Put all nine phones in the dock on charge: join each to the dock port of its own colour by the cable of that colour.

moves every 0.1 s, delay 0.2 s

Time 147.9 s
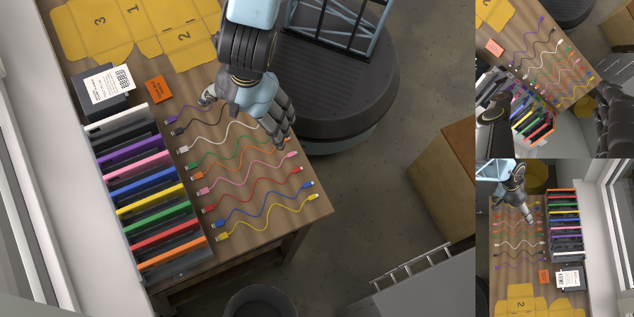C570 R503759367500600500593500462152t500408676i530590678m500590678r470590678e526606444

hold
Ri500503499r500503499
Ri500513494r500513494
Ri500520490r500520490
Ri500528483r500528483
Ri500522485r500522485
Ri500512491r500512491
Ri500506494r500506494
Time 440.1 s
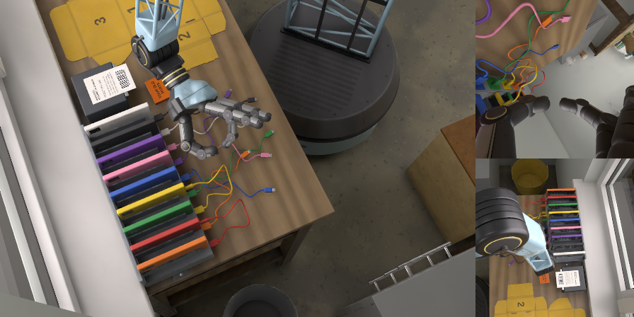C570 R491793361556539427578447532015t500480658i530625657m500518660r470625657e484656424

R512503506497465523500e528488482
R511506505497464521500
R510507505497463520500
R510510505498463520500
R509512505498463519500
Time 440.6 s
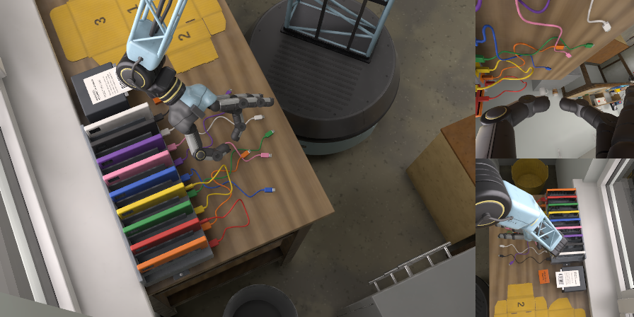C570 R497795365569563463559480578015t500480658i530625657m500518660r470625657e498650415

R508514504498462518500
R506516503498461517500
R506517502499462516500
R506518502500464515500
R506518502500468513500e542508475
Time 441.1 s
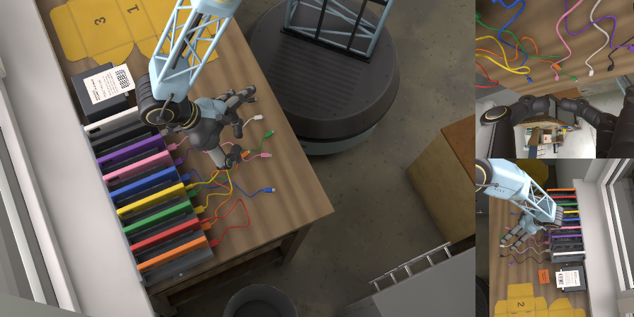C570 R500802368556583502501496600015t500480658i530625657m500518660r470625657e515649403

R505518501501472511500e548512473
R503519501501479508500e546517473
R503520501501485506500e537520476
R501519501e525518483
R500515501500497502500e515516488
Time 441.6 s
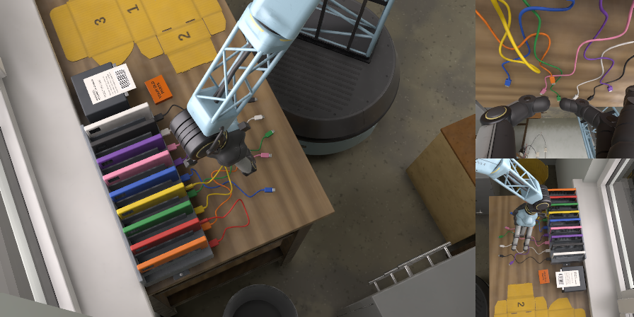C570 R502811370531591526452492587015t500480658i530625657m500518660r470625657e535653391

R500509500
hold
R500500500
hold
hold
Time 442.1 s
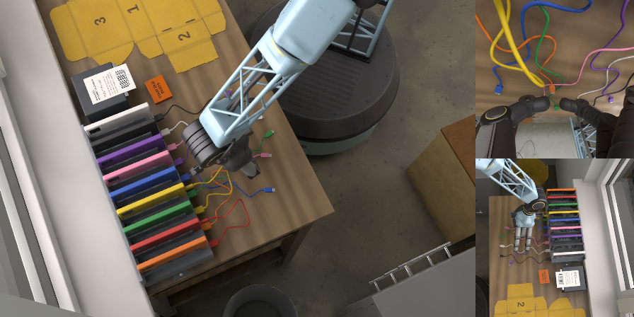C570 R503817370527592528446490584015t500480658i530625657m500518660r470625657e542660385

R500501500
R500503501500499500500
R501505501500497500500
R501505501500496500500
R502505500500496500500e505506496
R501506500500496500500e508507495
R501506500501496500500e508508495
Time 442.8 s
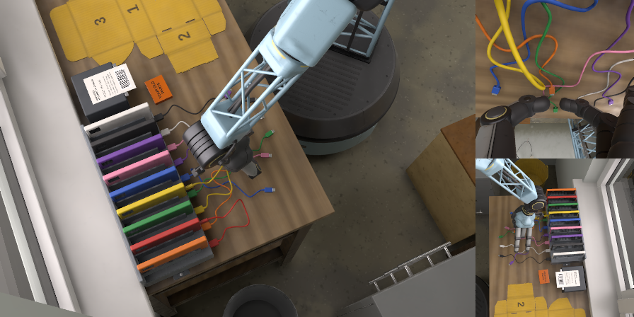C570 R503819370526592529443490582015t500480658i530625657m500518660r470625657e543661385

R501506501e505507496
R501506501500499500500e504506496
R501506501500499500500e503505497
R501506500e504506497
R500506500500499500500e504506497
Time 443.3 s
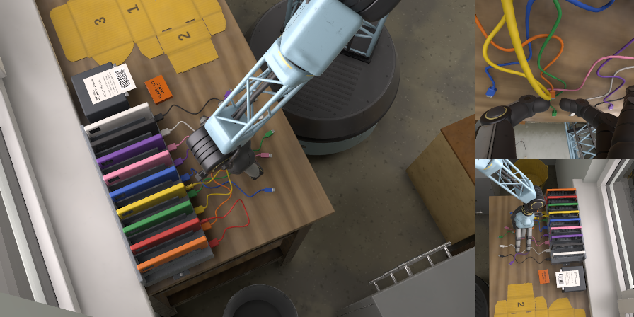C570 R503822370524592531439489579015t500480658i530625657m500518660r470625657e545665383

R500506500
R500505501
hold
hold
hold
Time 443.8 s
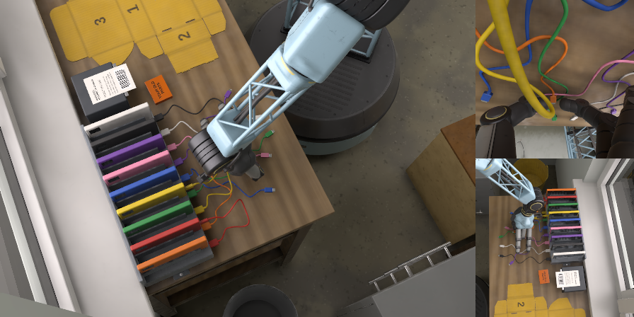C570 R504825370524592531438489578015t500480658i530625657m500518660r470625657e546668381

Rt500503500m500497500
Rt500504500m500496500
Rt500504500m500496500
Rt500504500m500495500
Rt500504500m500496500
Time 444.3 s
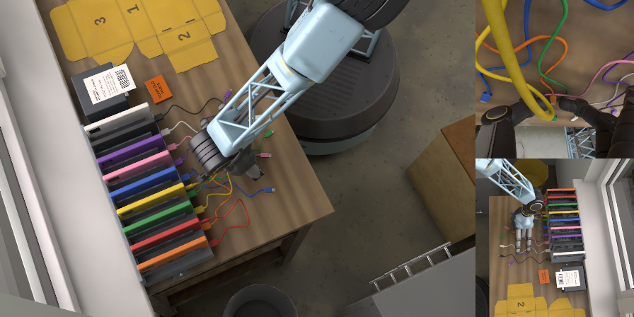C570 R504825371524592531438489578011t500482658i530625657m500516660r470625657e546668381

Rt500504500m500495500
Rt500500499m500498499
Rt500503497i500496503m500493496r500496504
Rt500506496i500493506m500488493r500493506
Rt500508495i500493506m500487492r500493506
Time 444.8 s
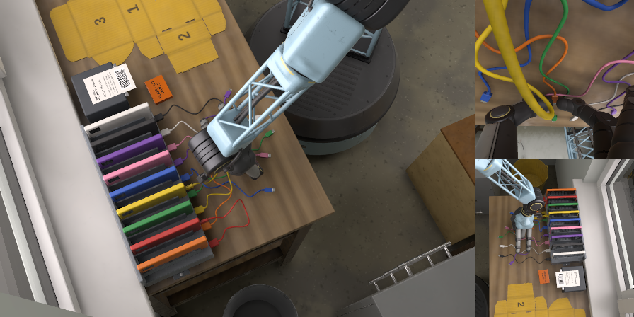C570 R504825371524592531438489578005t500485659i530625657m500513661r470625657e546667381

Rt500509495i500492506m500486492r500492506
Ri500492506r500492506
Ri500492506r500492506
Ri500492505r500492505
Ri500492505r500492505
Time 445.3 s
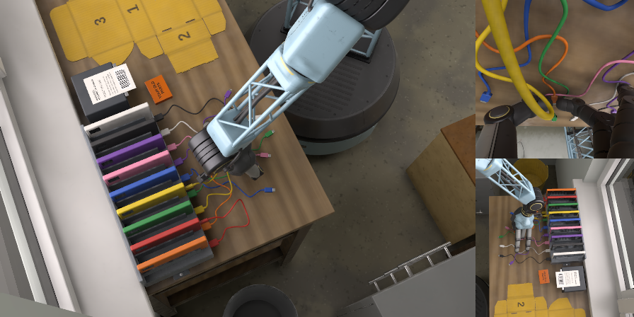C570 R504825371524592531438489578005t500484658i530614665m500512660r470615665e546667381

Ri500492505r500492505
Ri500492505r500492505
Ri500505497r500505496
Ri500508494r500508495
hold
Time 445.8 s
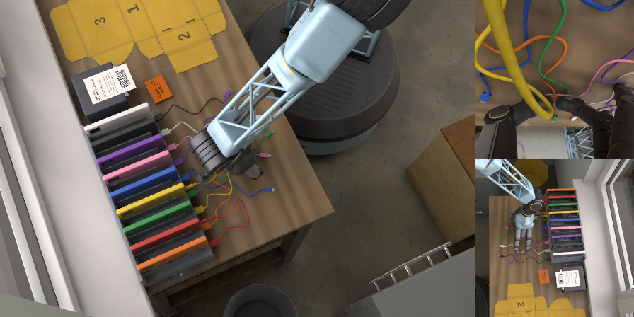C570 R503825371523592532438489578004t500484659i530610668m500512660r470603673e547668381

Ri500503498r500508495
Rr500508494
Rr500508494
Ri500503498r500508494
Ri500503497r500508494
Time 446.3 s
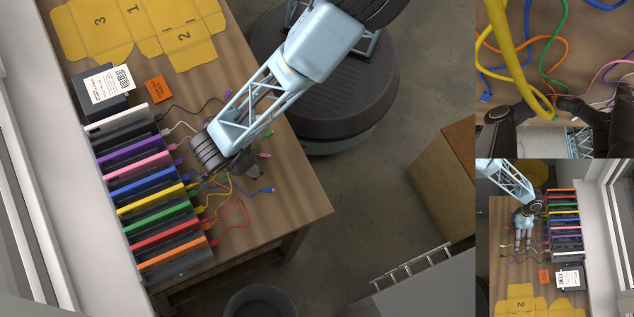C570 R504825371524592531438489578004t500484659i530616664m500512660r470614666e547667381

hold
hold
R500497500
R501492500
R503488501
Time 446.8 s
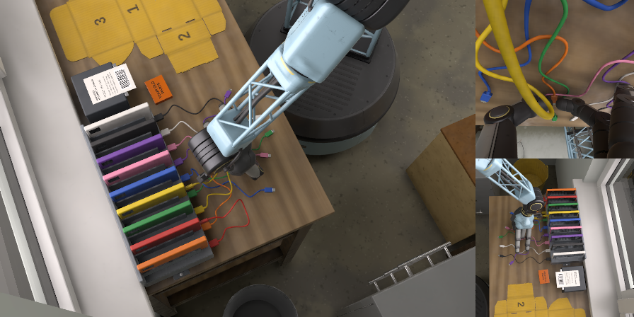C570 R504825371524592531438489578004t500484659i530616665m500512660r470623659e546667381

R504487502
R504490502
R503494501
R502497501
hold
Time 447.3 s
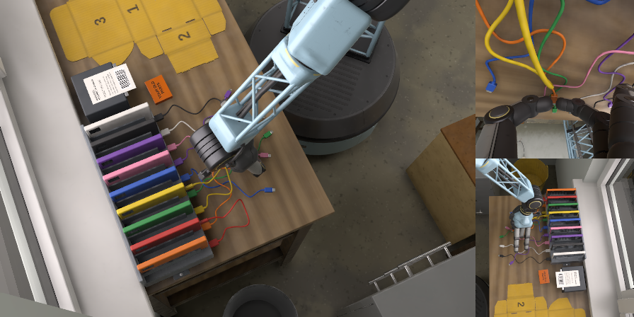C570 R505820371524592531438489578004t500484659i530615665m500512660r470622659e548663383

hold
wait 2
R505501496
R512501491500501500500
R522501484500503500500
R529501480500505500500
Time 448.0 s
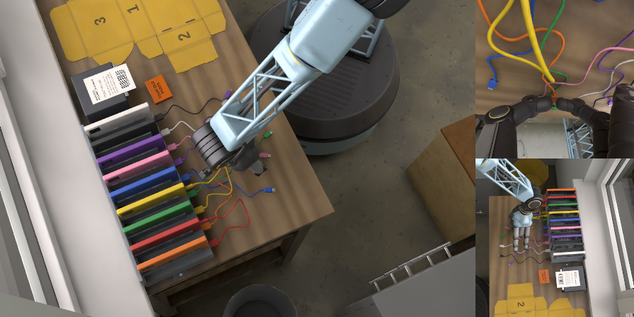C570 R506819371524592531438489578004t500484659i530615665m500512660r470622659e549663383

R535502478500507500500
R538502478500509500500
R536500483500509500500
R532499488499507500500
R524504494499504500500
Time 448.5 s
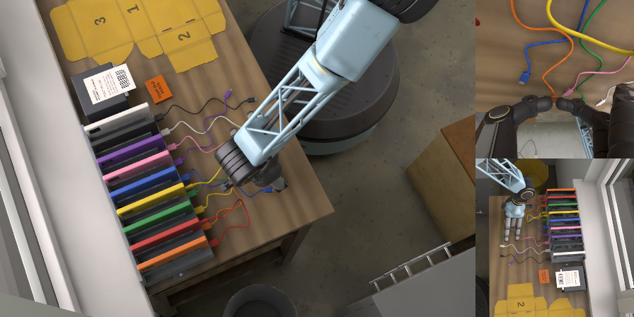C570 R521820361527592529446489584004t500484659i530615665m500512660r470622659e558663381

R515511498500502500500
R507513500
R502509500
R500504500
hold
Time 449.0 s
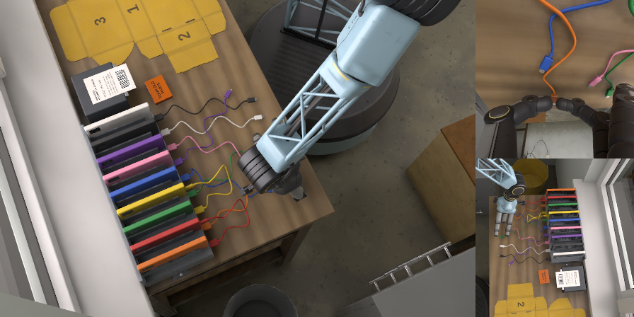C570 R532824358528592527453489587004t500484659i530615665m500512660r470622659e563665380

hold
hold
hold
R499502500
R499505500500501500500
R500506500
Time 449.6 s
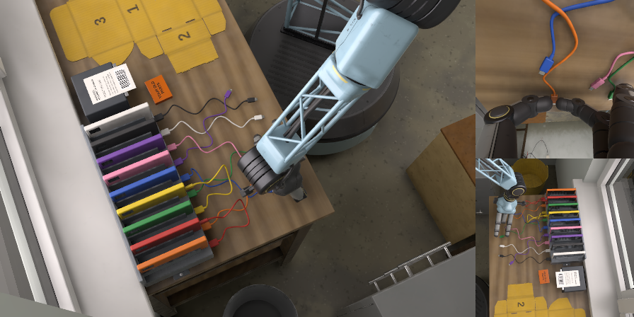C570 R532825358528592527453489587004t500484659i530615665m500512660r470622659e563665380

R500498500500500500500
Rt500507496i500503497r500503497
hold
R500501501i500503498
Ri500503498
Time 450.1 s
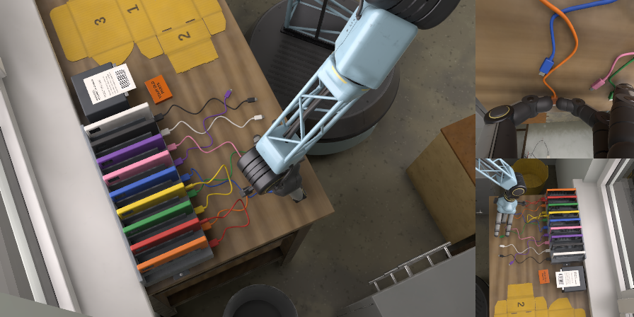C570 R532825357528592527453489588005t500484658i530615665m500512660r470623659e563665380

hold
Rt500506497m500489494r500502498
Rt500502499i500499500m500496498r500501499
Rt500499500i500498501m500501500r500501500
Ri500499501r500501499
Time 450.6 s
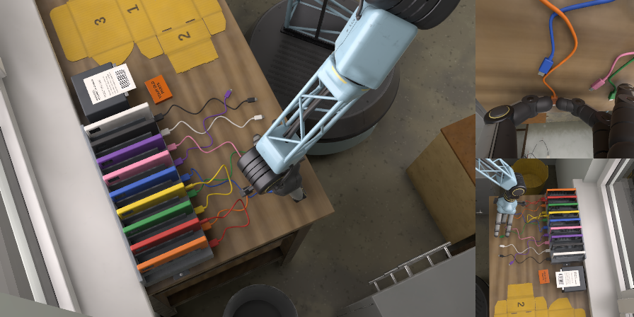C570 R532825358529592527453489588005t500484658i530616664m500512660r470622659e563666380

Rt500499500
Rt500497500i500502499m500503500
Rt500494500i500506495m500507500r500502499
Ri500507494m500507500r500502498
Ri500505495
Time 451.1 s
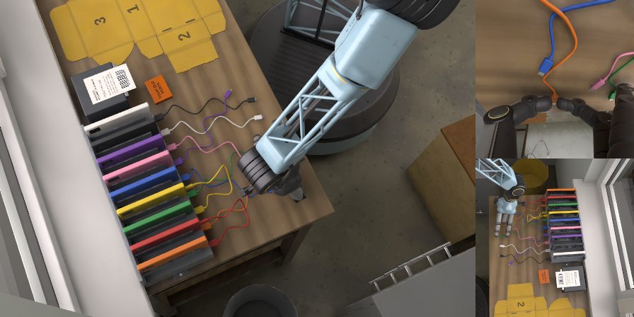C570 R532825358529592527453489588007t500483659i530615665m500513660r470622659e563666380

Rt500498499i500505496
Ri500505496r500504496
Ri500508493
Ri500505496r500505496
hold
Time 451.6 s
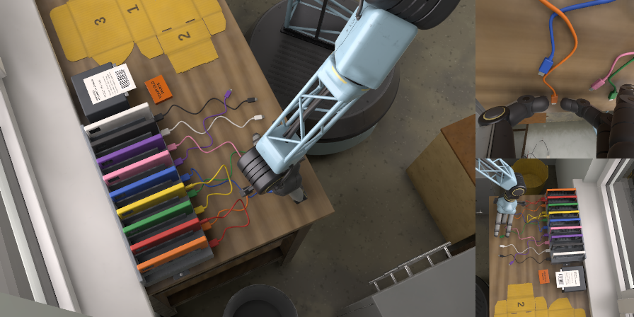C570 R532825358529592527453489588019t500478658i530620661m500520660r470621661e563666380

hold
Rr500501499
hold
hold
R500494500m500499499
R500488500t500502499i500498501m500496498r500498502
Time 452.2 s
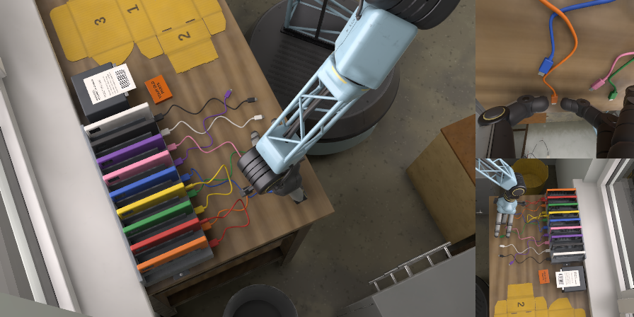C570 R532825358529592527453489588019t500478657i530625657m500520660r470625657e563666380

R500479500500501499500t500501500i500500499m500499500r500499500
R500475500500502499500t500502500i500499500m500498500r500499501
R499482500500502499500t500504499i500497503m500494498r500497503
R500493500500502499500t500500501i500501499m500500501r500503497
R500503500t500500501i500502499
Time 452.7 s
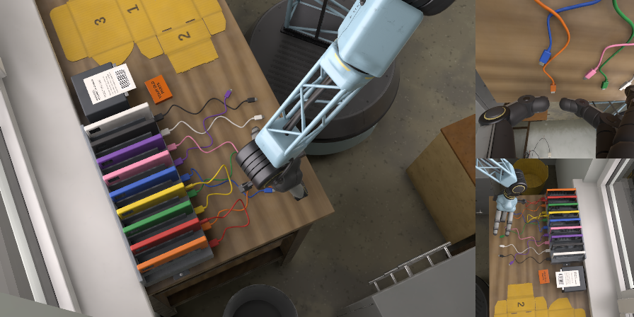C570 R532817358530592526455490589015t500479657i530623657m500518659r470622660e563660382

R500506500r500503497
hold
Rm500501500
hold
hold
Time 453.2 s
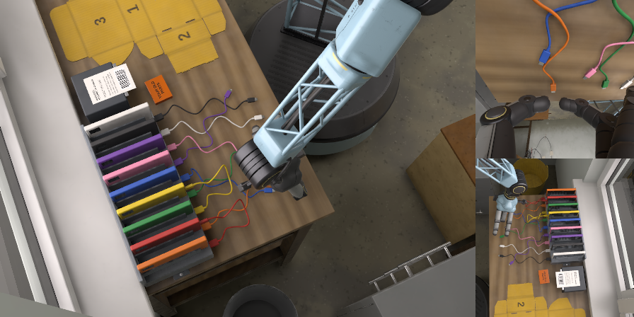C570 R532818358531592526456490589015t500480658i530625657m500518660r470625657e563660382

hold
R500503500502499497500
R499505500504499494500
R498509500506498490500
R499510500507498487500
R499511500507498486500
R499512500507498488500
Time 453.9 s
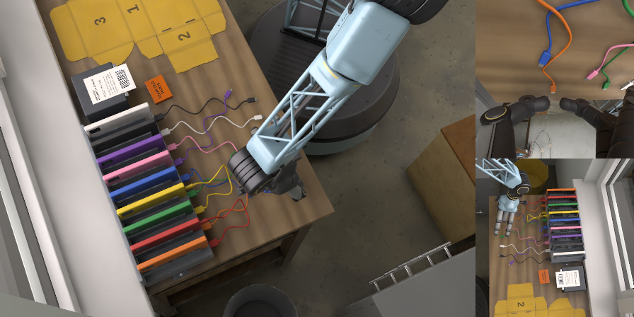C570 R532819358537588531453489588015t500480658i530625657m500518660r470625657e558665380

R499511500504499492500
R501510500
R501508501500500499500
R500508501
hold
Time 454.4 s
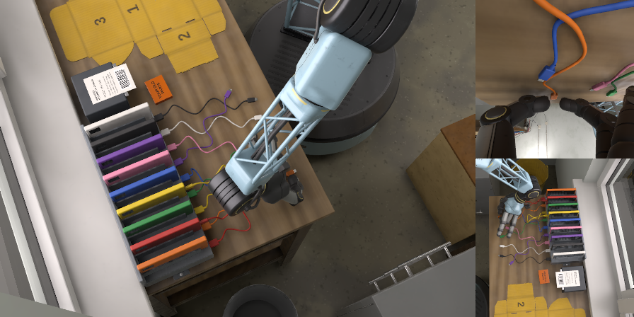C570 R532825358550577539449489585015t500480658i530625657m500518660r470625657e548678377

hold
Ri500501499
hold
Rt500498502i500501499
hold
Rt500500502i500499501m500498500
Rt500503502m500495500
Rm500495500
Rt500503501m500495500
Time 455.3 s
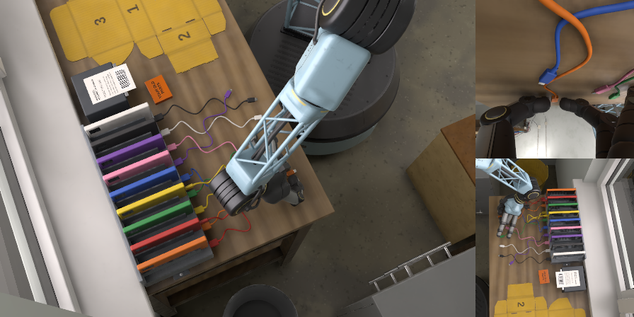C570 R532826358550577539449490585014t500481657i530626656m500518660r470625657e548679377

Rt500503501m500495500
R499504502t500503501m500495500
Rt500498501m500499499
Rt500503498i500497503m500491494r500496503
Rt500509494i500494505m500482488r500493506
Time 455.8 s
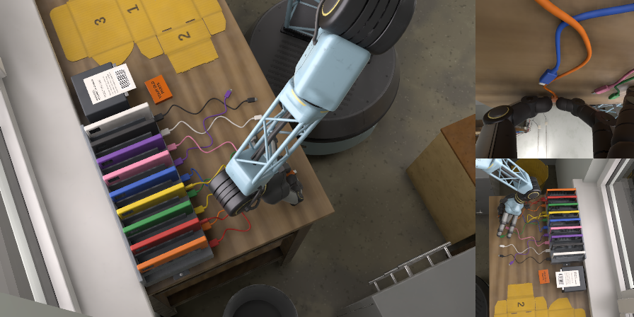C570 R532826357550577539449490585005t500484657i530625656m500512661r470625657e548679377

Rt500513493i500491507m500477485r500493506
Ri500492507r500492506
Rt500514493m500477485r500492506
Ri500492506r500492506
Ri500491507m500477484r500492505
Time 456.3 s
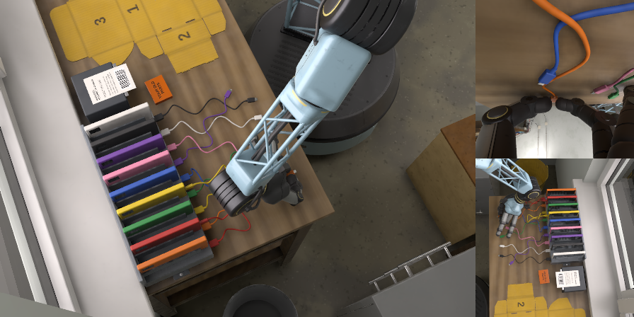C570 R532826358550577540449489585005t500483657i530623659m500511660r470616664e548679377

Rt500514492i500491507r500492505
Ri500492506r500492505
Rr500492505
R500503501r500492504
R500493500
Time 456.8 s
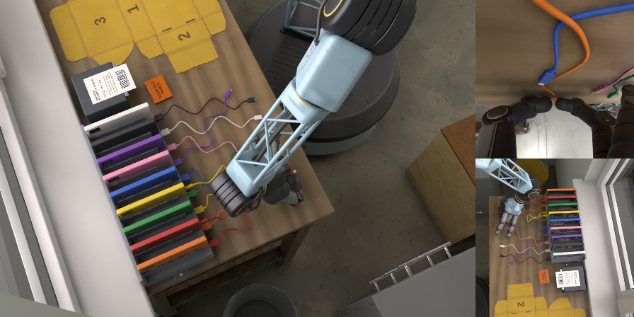C570 R532826358549577540449488585005t500483657i530620661m500511660r470604672e549680377

R499481499500502499500
R498469498501511495500i500492506r500497501
R495464498501522490500t500512493i500492505m500481488r500496502
R491463497502531485500t500509495i500492505m500486491r500496502
R490464496503536483500t500510494i500492505m500483490r500498501
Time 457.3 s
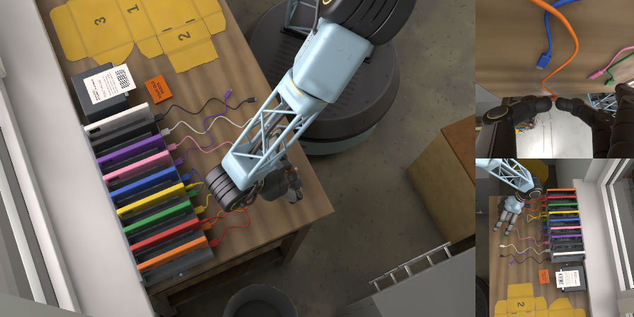C570 R532817357556575536457489590005t500483657i530612667m500511660r470596676e548675378

R489467494505537481500t500512493i500492505m500481488
R489471492506538480500t500513492i500492505m500479486
R487475491506538480500t500515491i500494503m500477484r500501499
R487478490507537479500
R487480490507536478500t500516491m500476484
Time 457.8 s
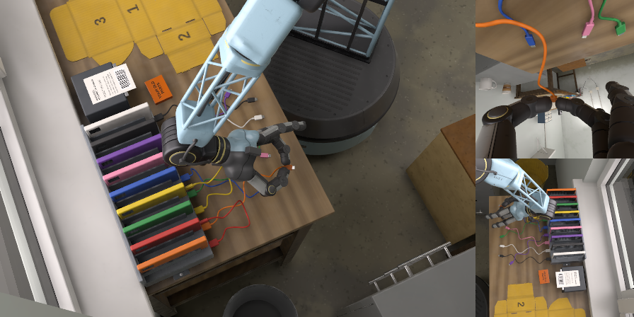C570 R528800353585552495515486598005t500483658i530600674m500511660r470593677e524667388

R486483489508536478500i500498501
R486485488508535477500
R486487487508535476500
R485490485508534475500
R485492484508534474500
